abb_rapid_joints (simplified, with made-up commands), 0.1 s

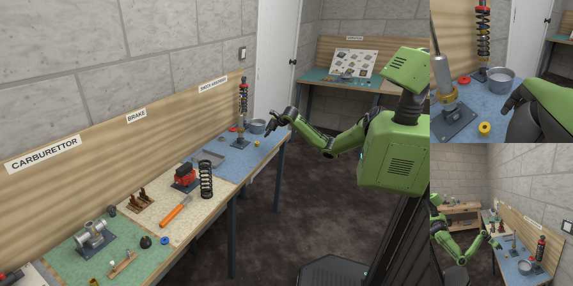R joints 23 34 114 -103 86, 553 -400 130, 49 5 -87, 17 -98 4, 38, tips 15 10 124, 15 83 125, 6 43 74, -10 40 66. Torso joints 577. Base. Camera 296 876 768, 36 -80 -48, -92 -40 -3
MoveAbsJ [23.2,34.1,114.4,-103.4,85.6], v10, fine, tool0;
g_MoveTo 38.4;
Set_thumb [15.0,9.9,124.2];
Set_index [14.9,83.1,125.4];
Set_middle [6.2,43.5,74.1];
Set_ring [-9.8,39.8,66.1];
Set_torso [576.5];
Set_base [0.0,0.0,0.0];

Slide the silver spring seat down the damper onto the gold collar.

MoveAbsJ [23.6,33.6,113.6,-103.0,85.2], v60, fine, tool0;
g_MoveTo 38.5;
Set_thumb [15.0,10.0,124.2];
Set_index [14.9,83.3,125.4];
Set_middle [6.2,43.5,74.2];
Set_ring [-9.8,39.9,65.4];
Set_base [14.8,0.1,1.0];
